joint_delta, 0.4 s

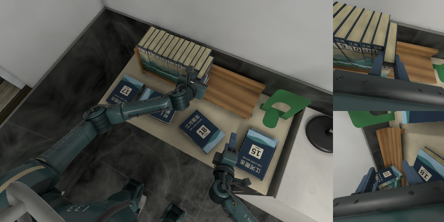R joints 53 59 -85 123 -13 -57 1, 514 -196 936, 92 12 -37, -37 -5 -93, 62. L joints 61 8 -63 71 6 -65 -120, 694 27 976, 85 0 -52, -1 -100 -1, 24. Torso joints 417. Base. Camera 263 -112 1695, 30 24 -92, 50 -87 -7

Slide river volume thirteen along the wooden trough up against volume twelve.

R500499500499501501500500 L495497499491489506510477 B500500500
